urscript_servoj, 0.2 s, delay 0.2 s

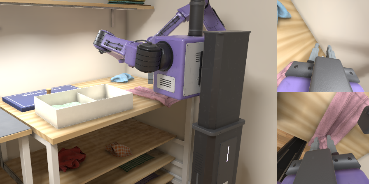R joints 144 8 38 114 -24 -54 21, 414 -60 99, 0 0 -100, 77 -63 0, 29. L joints 101 9 61 71 37 -19 -56, 622 -164 172, 30 -91 -29, -59 -41 70, 29. Torso joints 687. Base. Camera -739 906 455, 77 -58 -27, -60 -80 1
servoj([2.5098, 0.1374, 0.6593, 1.9923, -0.4219, -0.9407, 0.3680]) # right
rq_move(176) # right
servoj([1.7632, 0.1652, 1.0682, 1.2421, 0.6424, -0.3333, -0.9761]) # left
rq_move(176) # left
set_torso([0.687])
set_base([0.000, 0.000, 0.0000])

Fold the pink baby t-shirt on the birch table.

servoj([2.5102, 0.1377, 0.6597, 1.9922, -0.4213, -0.9415, 0.3681]) # right
servoj([1.7920, 0.1028, 1.0320, 1.0900, 0.1075, -0.9166, -0.6512]) # left
set_base([0.000, 0.000, 0.0003])
